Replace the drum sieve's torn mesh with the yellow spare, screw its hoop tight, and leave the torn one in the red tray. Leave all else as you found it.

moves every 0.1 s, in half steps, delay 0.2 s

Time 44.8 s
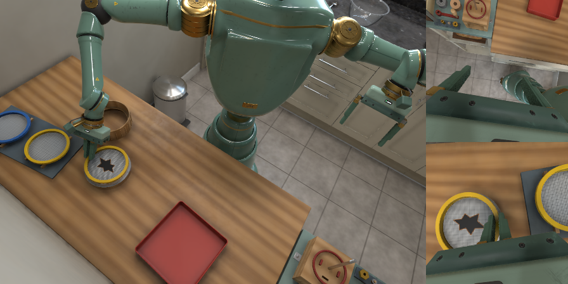C556 R418713372483587453406500534009e424624456 L627644364476591467422501562110e696626416

hold
R500482500
R504462498
R518444485
R535440467
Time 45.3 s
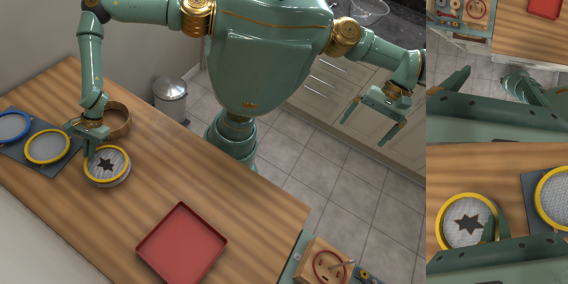C556 R418711371483587453406500534009e424624457 L627644364476591467422501562110e696626416

R560460442500498500500
R578482421500496500500
R586494413e509498397
R588496414500498500500
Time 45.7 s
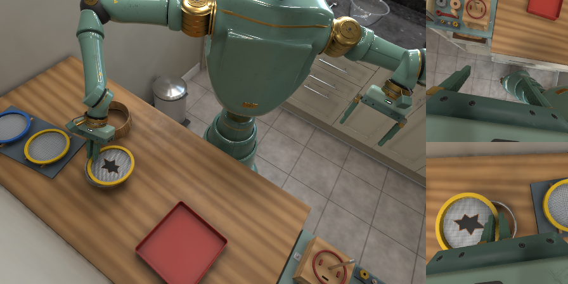C556 R427701362483587453406500533009e424624455 L627644364476591467422502562110e696626416

R588494414498496501500
R591498415
R588498414
R587498417500498500500
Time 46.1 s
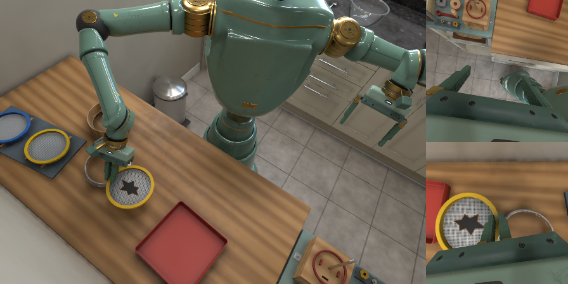C556 R446701343484587453405499531009e427623432 L627644364476591467422502562110e696626416

R589496416500496500500e559498403
R589496416498496501500
R589494416498496501500
R586498419
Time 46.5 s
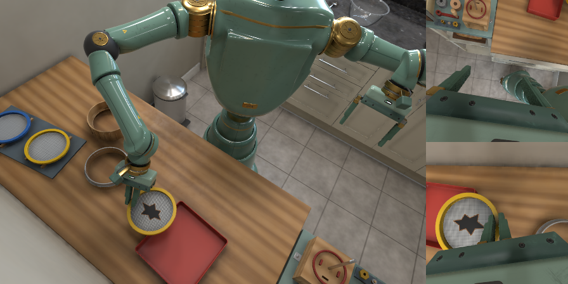C556 R464702324485587453404499529009e438624410 L627644364476591467422502562110e696626416

R579506427500498500500
R565516440500496500500
R538526463
R515532484
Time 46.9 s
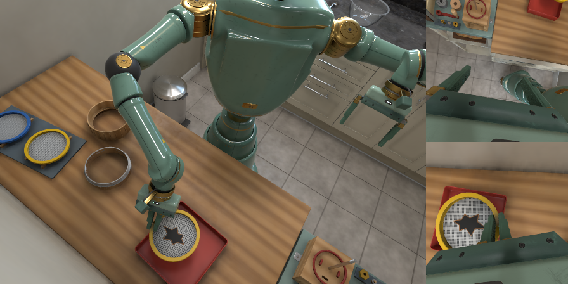C556 R484703305485587454404498527009e459628389 L627644364476591467422502562110e696626416

R501522497
hold
hold
hold
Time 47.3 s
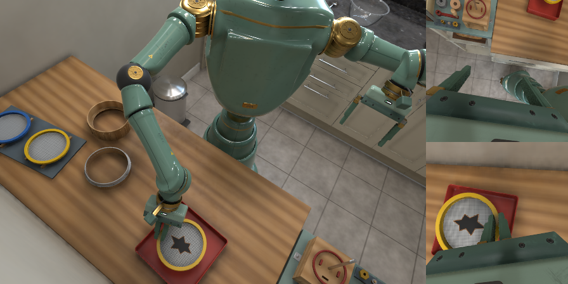C556 R486708303486587453404498526009e463631388 L627644364476591467422502562110e696626416

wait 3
R498498501
hold
hold
R499498503
hold
R503506503
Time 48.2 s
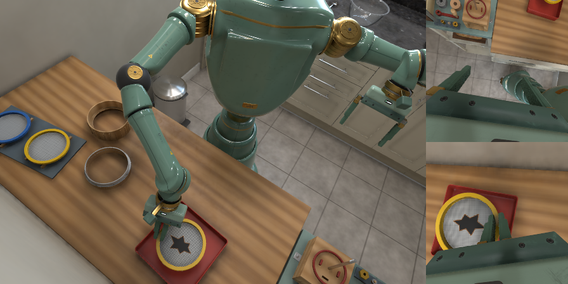C556 R485708303486587453404498526009e462631388 L627644364476591467422501562110e696626416

R511516506
R513532505
R510548502
R505548502497500499500
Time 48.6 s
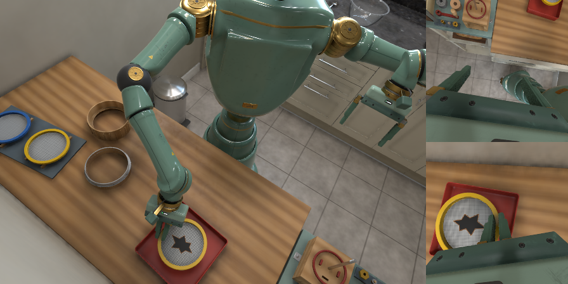C556 R487710304486587453404498526009e463632388 L627644364476591467422501562110e696626416

R501536502
R498520501
hold
R503500501500500500500
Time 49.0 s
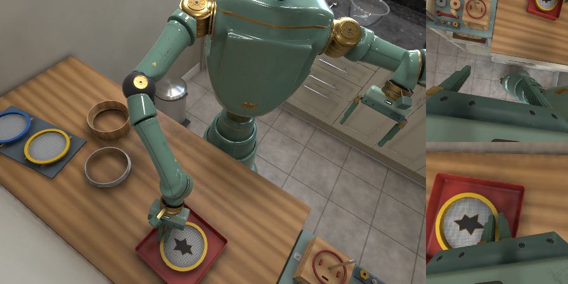C556 R487720304486587452404499527009e465638387 L627644364476591467422501562110e696626416

hold
R500498500
hold
R500502500
R500504500500500500514
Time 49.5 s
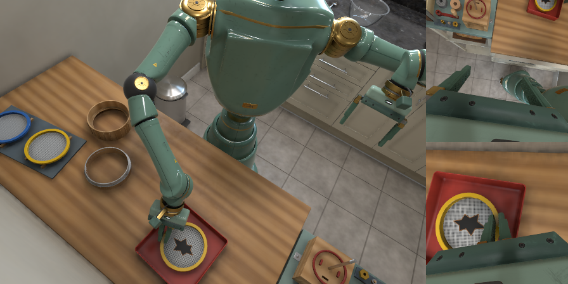C556 R488720304486587452404499527009e466639387 L627644364476591467422501562110e696626416

hold
hold
hold
R499488503
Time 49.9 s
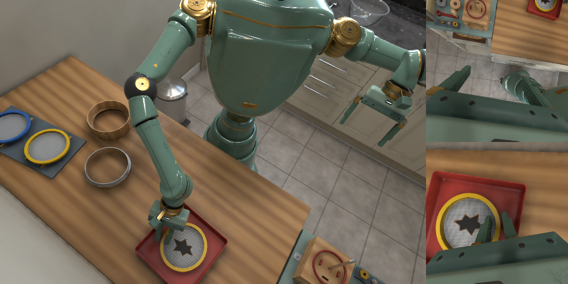C556 R488721304486587452404499527023e466639387 L627644364476591467422501562110e696626416

R499470503
R492450506500502500507
R477436517500504500500e464450512
R450442536500508500500
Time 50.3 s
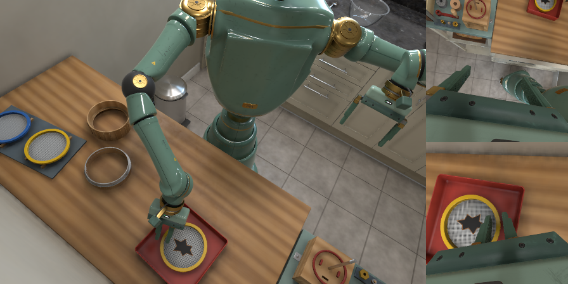C556 R487715305485587452404499527028e463635388 L627644364476591467422501562110e696626416

R419466554500512500500
R399488568500514500500
R391498573502516499500
R391500575502516499500
